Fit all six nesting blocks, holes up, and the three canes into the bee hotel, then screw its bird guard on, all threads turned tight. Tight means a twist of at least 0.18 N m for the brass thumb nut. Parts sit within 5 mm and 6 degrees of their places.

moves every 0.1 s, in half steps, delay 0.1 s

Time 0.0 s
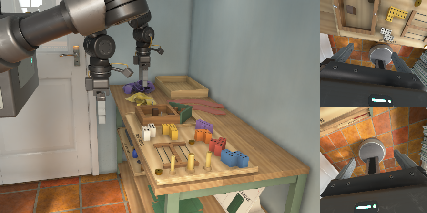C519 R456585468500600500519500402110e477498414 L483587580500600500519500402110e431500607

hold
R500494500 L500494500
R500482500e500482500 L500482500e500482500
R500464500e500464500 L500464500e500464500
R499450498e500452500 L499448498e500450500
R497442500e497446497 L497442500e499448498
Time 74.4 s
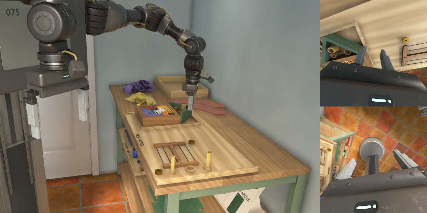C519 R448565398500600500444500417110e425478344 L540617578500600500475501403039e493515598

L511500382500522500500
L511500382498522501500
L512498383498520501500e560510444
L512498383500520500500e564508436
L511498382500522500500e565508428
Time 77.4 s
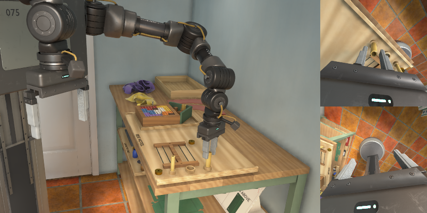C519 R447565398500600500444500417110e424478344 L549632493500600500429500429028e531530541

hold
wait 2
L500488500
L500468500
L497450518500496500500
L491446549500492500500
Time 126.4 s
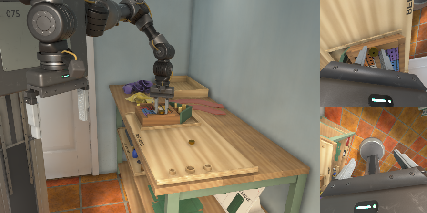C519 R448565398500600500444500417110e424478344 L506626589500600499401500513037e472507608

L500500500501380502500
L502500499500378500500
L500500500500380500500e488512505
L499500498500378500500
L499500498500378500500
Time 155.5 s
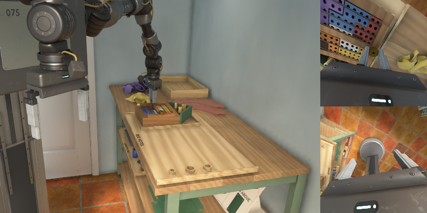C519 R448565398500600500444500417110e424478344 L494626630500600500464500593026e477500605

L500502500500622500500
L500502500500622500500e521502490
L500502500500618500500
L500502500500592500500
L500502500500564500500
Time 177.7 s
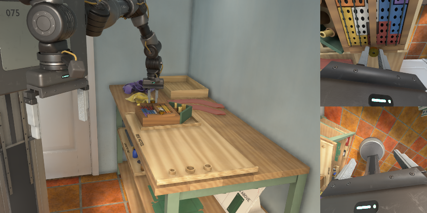C519 R448565398500600500444500417110e424478344 L494627630500600500400500510026e471502608

L499500498500606500500
L499500498500576500500
L499500498500552500500
L499500498500542500500
L499500498500540500500
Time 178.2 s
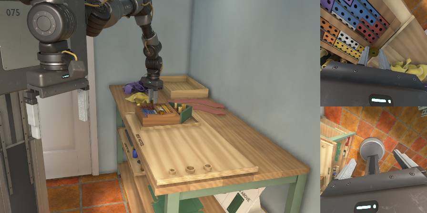C519 R448565398500600500444500417110e424478344 L494627630500600500437500578026e476500606

L499500498500540500500
L499500498500558500500
L500500500500588500500
L500500500500612500500e516498492
L500500500500620500500
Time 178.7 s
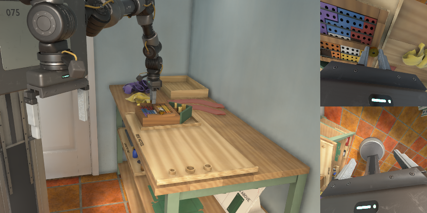C519 R448565398500600500444500417110e424478344 L494627630500600500480500598026e479500604

L500500500500622500500
L498500501500624500500
L498500501500624500500
L498500501500622500500
L500500500500622500500e510500494
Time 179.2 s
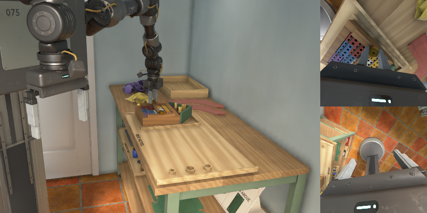C519 R448565398500600500444500417110e424478344 L494627630500600500574500567026e484500602

L500500500500624500500
L500500500500598500500
L500500500500554500500
L500500500500518500500
hold
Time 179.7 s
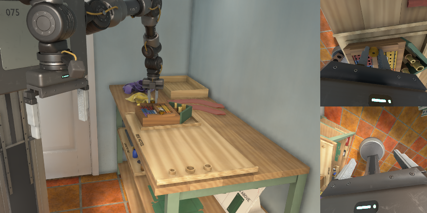C519 R448565398500600500444500417110e424478344 L494627630500600500599500489026e487501600

hold
L498500501500500500510
hold
hold
hold
L500500500500492500500
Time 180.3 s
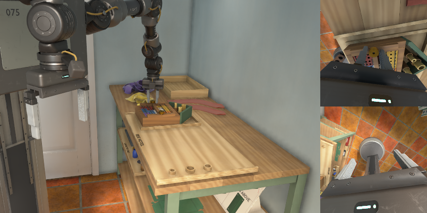C519 R448565398500600500444500417110e424478344 L494627630500600500599500487036e487501600

L502500499500454500500
L500498497500410500500
L499498498500384500500
L497500500500378500500e482498510
L500500500500376500500
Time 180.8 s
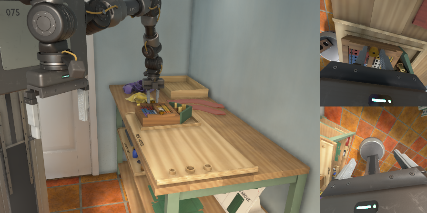C519 R448565398500600500444500417110e424478344 L494627630500600500589500546036e485500601

L500500500500376500500
L498498501500378500500
L500500500500378500500e478500511
L500500500500376500500
L500500500500376500500
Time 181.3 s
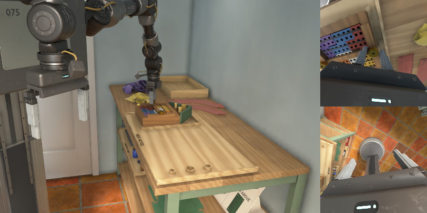C519 R448565398500600500444500417110e424478344 L494627630500600500516500599036e481500603

L498498501500378500500
L500498500500378500500e472504513
L500500500500378500500
L500500500501378502500
L500500500501378502500e468512514
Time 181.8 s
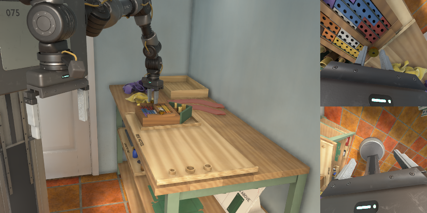C519 R448565398500600500444500417110e424478344 L494627630500600500422500563036e475501606

L500500500500376500500
L499500498500376500500
L499498498500378500500
L500498500500376500500
L500500500500376500500
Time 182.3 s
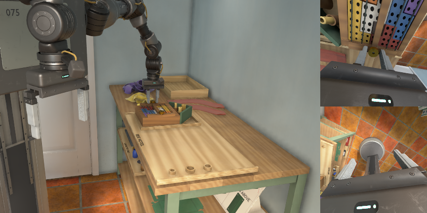C519 R448565398500600500444500417110e424478344 L494627630500600500407500465036e466504609

L500500500500378500500
L500500500500378500500
L500498500500378500500e459530511
L500500500500376500500
L500500500500376500500
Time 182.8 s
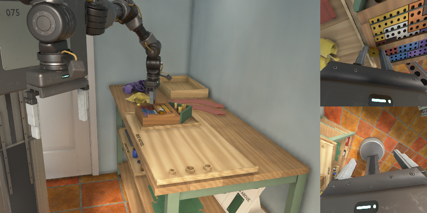C519 R448565398500600500444500417110e424478344 L494627630500600500483500401036e458509612

L500500500500384500500
L500500500500422500500
hold
hold
L499498498500500500464
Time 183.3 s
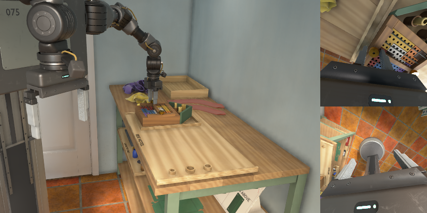C519 R448565398500600500444500417110e425478344 L494627630500600500556500417036e452515613

hold
hold
L500500500
L500500500500508500500
L500500500500544500500
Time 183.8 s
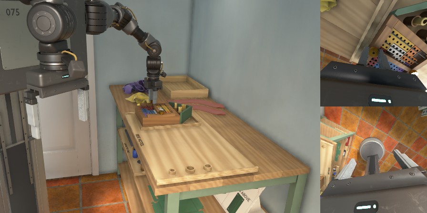C519 R448565398500600500444500417110e424478344 L494627630500600500557500418027e452515613

L500500500500586500500
L500500500500612500500
L500500500500616500500
L500500500500618500500
L500500500501616502500
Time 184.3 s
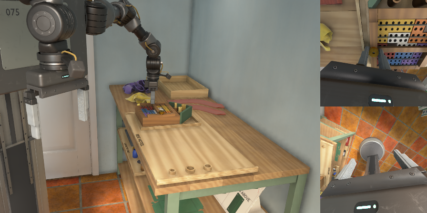C519 R448565398500600500444500417110e425478344 L494627630500600500492500400027e457510612

L500500500501618502500
L500500500501616502500
L500500500500618500500e531484490
L500500500500618500500
L500500500500616500500
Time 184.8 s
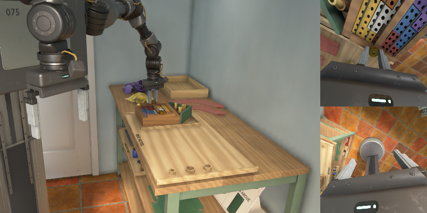C519 R448565398500600500444500417110e425478344 L494627630500600500412500452027e466504610

L500500500500618500500
L499500498500616500500
L499500498500616500500e525492489
L499500498500616500500
L499500498500616500500
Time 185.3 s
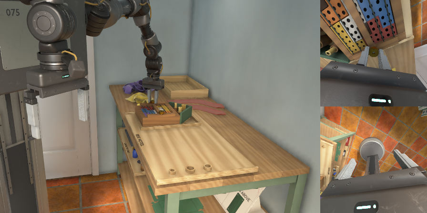C519 R448565398500600500444500417110e424478344 L494627630500600500412500548027e474501607

L499500498500618500500
L499500498500618500500
L499500498500618500500
L499500498500616500500e515500493
L500500500500618500500
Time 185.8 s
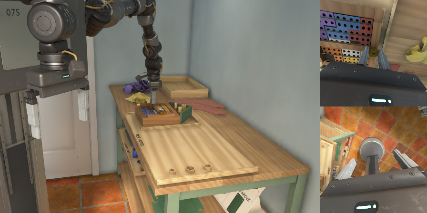C519 R448565398500600500444500417110e424478344 L494627630500600500492500600027e480500604

L500500500500614500500
L498500501500592500500
L498500501500566500500
L498500501500550500500
L500500500500548500500
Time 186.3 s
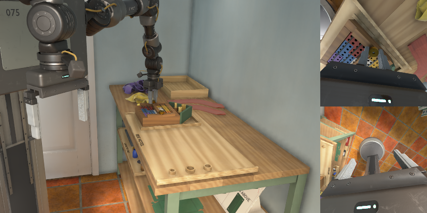C519 R448565398500600500444500417110e424478344 L494627630500600500569500573027e484500602

L500500500500548500500
L500500500500546500500
L500500500500546500500
L500500500500496500500
hold
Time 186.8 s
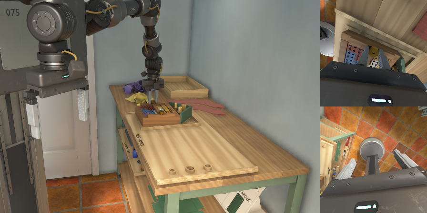C519 R448565398500600500444500417110e424478344 L494627630500600500591500541027e486501601

hold
hold
hold
L500500500500510500500
L500500500500520500500
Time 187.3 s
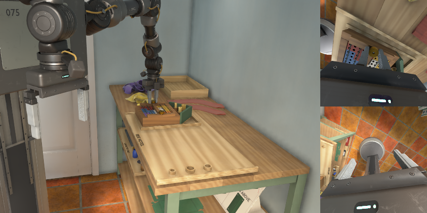C519 R448565398500600500444500417110e424478344 L494627630500600500588500548027e485501601

L500500500500526500500
L500500500500526500500
L500500500500518500500
hold
hold
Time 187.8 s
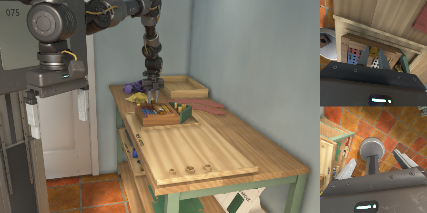C519 R448565398500600500444500417110e424478344 L494627630500600500594500533027e486501601

L500500500500508500500
L500500500500512500500
L500500500500516500500
L500500500500514500500
L500500500500510500500
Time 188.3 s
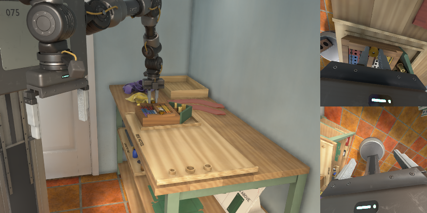C519 R448565398500600500444500417110e424478344 L494627630500600500597500525026e486501601

hold
hold
L500500500500506500500
L500500500500512500500
L500500500500516500500
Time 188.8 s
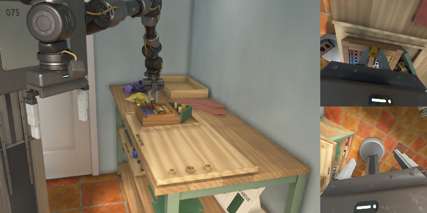C519 R448565398500600500444500417110e424478344 L494627630500600500598500521026e487501600

L500500500500516500500
hold
L502500499500506500500
hold
hold
L500500500500502500510
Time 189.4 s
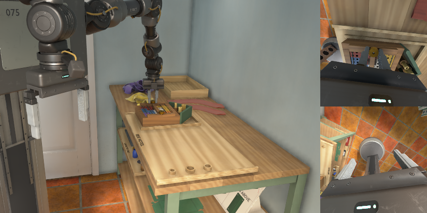C519 R447565398500600500444500417110e424478344 L494627630500600500599500514026e487501600

L500500500500502500509
hold
hold
L499496498
L499480498
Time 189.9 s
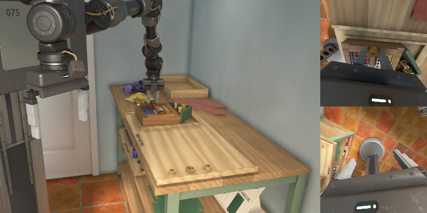C519 R448565398500600500444500417110e424478344 L495627630500600500599500513035e487501600

L499460498
L496436498
L494418492500500500540e472420495
L485408479500500500540
L476410462499500498540
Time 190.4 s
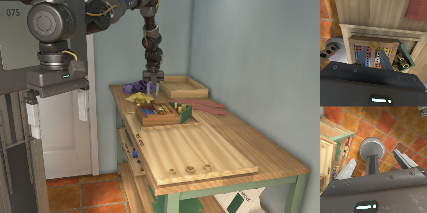C519 R448565398500600500444500417110e424478344 L494614629500600500599500513035e484490600

L466424450500500500540
L462440446500500500529
L466458450498500501500
L474472459
L485486479
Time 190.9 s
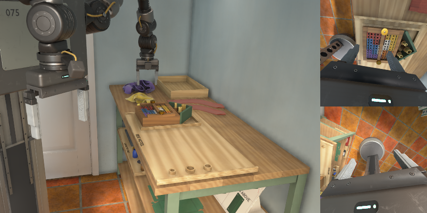C519 R447565398500600500444500417110e424478344 L486598617500600501599500513080e478470595

L494496492
hold
hold
hold
hold
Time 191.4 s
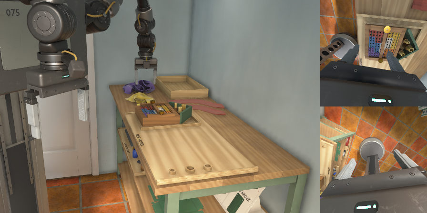C519 R448565398500600500444500417110e424478344 L485597616500600500599500513080e477468593

hold
hold
hold
hold
hold
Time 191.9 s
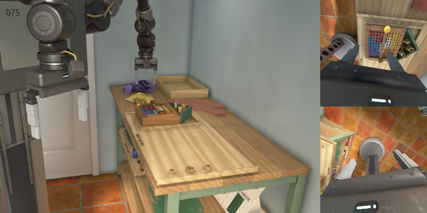C519 R448565398500600500444500417110e424478344 L485597616500600500599500513080e477468594

done
